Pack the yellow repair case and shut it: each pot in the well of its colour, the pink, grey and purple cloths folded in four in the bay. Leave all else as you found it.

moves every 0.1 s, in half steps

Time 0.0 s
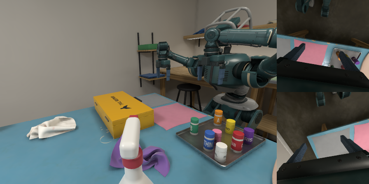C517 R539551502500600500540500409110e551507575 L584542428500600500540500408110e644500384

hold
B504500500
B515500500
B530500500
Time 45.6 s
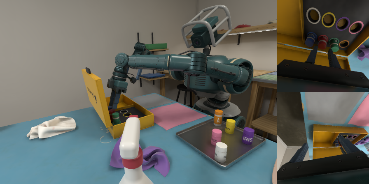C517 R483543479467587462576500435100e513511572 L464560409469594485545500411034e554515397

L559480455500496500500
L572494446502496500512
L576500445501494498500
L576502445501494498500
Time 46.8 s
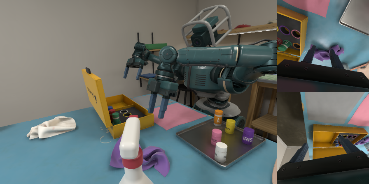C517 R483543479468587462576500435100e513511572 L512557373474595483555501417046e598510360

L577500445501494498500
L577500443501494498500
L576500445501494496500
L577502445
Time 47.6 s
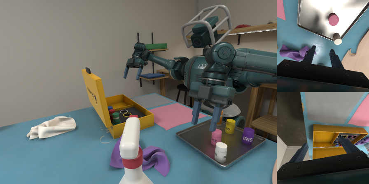C517 R483543479468587462576500435100e513511572 L544557349477596483561500421046e630523353

L558518458
L541532472500498498500
L519544485500498498500
L507548494
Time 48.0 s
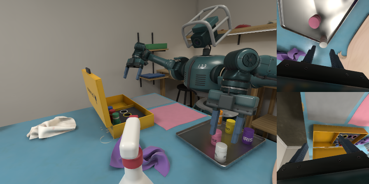C517 R483543479468587462576500435100e513511572 L553563342478596483563500422046e638529353

L502544500
L500536500
L500524500
L500516500
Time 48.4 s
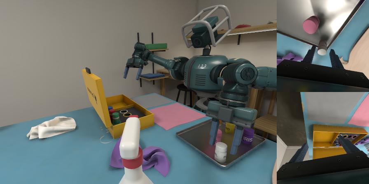C517 R483543479467587462576500435100e513511572 L554571342479596483563500422046e640531353

hold
hold
L500500500500500500494
hold
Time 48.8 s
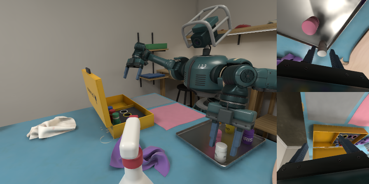C517 R483543479467587462576500435100e513511572 L554572342479596483563500422043e640531353

L500500500500500500494
L500500500500500500494
L500500500500500500494
L500500500500500500494
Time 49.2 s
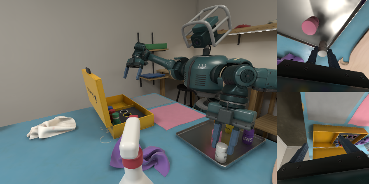C517 R483543479467587462576500435100e513511572 L554572342479596483563500422031e640531353

L500500500500500500494
hold
L500500500500500500494
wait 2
L500488500
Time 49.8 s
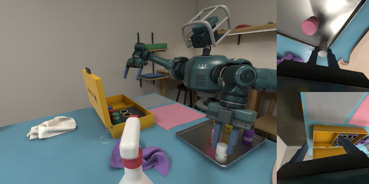C517 R483543479467587462576500435100e513511572 L554572342479596483563500422028e640531353

L500474500
L498456500e496482501
L498444500
L494436508
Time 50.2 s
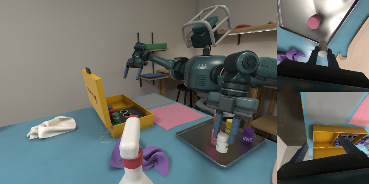C517 R483543479467587462576500435100e513511572 L553562342479596482563500422028e639528353

L484438518
L464456537500502500500
L445478554500504500500
L435494565500506500500
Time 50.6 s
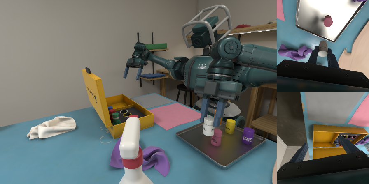C517 R483543479467587462576500435100e513511572 L545554351479596483562499421028e631522353

L432498569500506502500e440458506
L434500569500506502500
L432500571
L431500572502506500500
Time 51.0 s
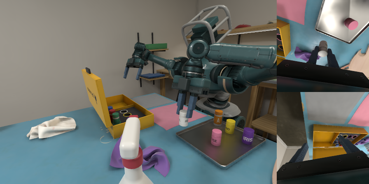C517 R483543479467587462576500435100e513511572 L531554367478596484559500419028e617514355

L431500572500506500500
L432500571500506502500
L432500569500506502500e426476528
L432502569e426474534
